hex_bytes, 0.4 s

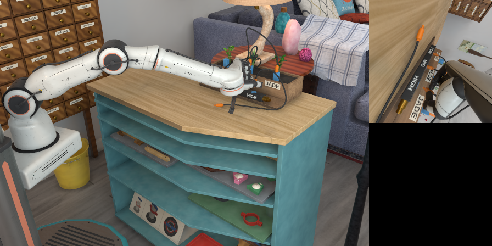R 266 652 1516, 80 33 50, -53 0 85, 0, tips 26 51 155, 26 78 157, 9 64 88, -15 62 78, -32 60 71. Camera 738, -2 48 88, 100 5 0

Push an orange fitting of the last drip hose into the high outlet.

8B180481F836766710FFF800800800800800800800800800800800800800800800
